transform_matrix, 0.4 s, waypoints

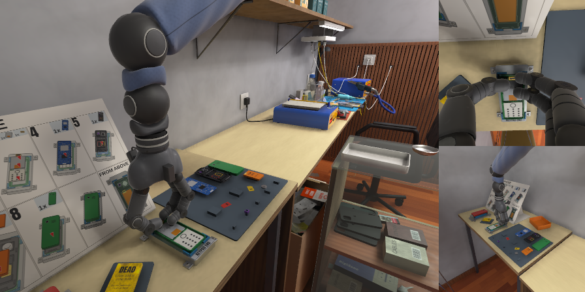R 610 196 803, 0 0 -100, 12 -99 0, 6, tips 0 -15 158, 15 14 160, -15 13 159. Camera 208 387 1150, 69 -62 -37, -67 -74 -2
matrix: 0.993 0.120 0.004 0.610 0.120 -0.993 0.000 0.196 0.004 0.000 -1.000 0.803; gripper: 0.006; thumb: 0.000 -0.015 0.158; index: 0.015 0.014 0.160; middle: -0.015 0.013 0.159

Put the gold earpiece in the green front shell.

matrix: 0.993 0.120 0.004 0.610 0.120 -0.993 0.001 0.196 0.004 0.000 -1.000 0.803; gripper: 0.011; thumb: 0.000 -0.018 0.158; index: 0.015 0.016 0.160; middle: -0.015 0.015 0.159
